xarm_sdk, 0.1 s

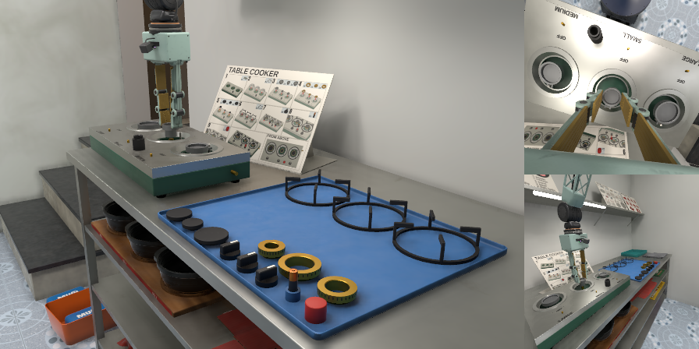R 780 123 142, 0 0 -100, -18 98 0, 46. Base. Camera 191 -1209 427, 54 79 -30, 83 -56 0
arm.set_servo_cartesian([780.1, 123.0, 141.6, 179.9, -0.1, -169.7])
arm.set_gripper_position(223)
base.move(0.0, 0.0, 0.0)

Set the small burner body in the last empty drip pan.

arm.set_servo_cartesian([779.6, 122.1, 131.5, 179.9, 0.3, -169.7])
arm.set_gripper_position(179)
base.move(-0.1, 0.0, 0.0)
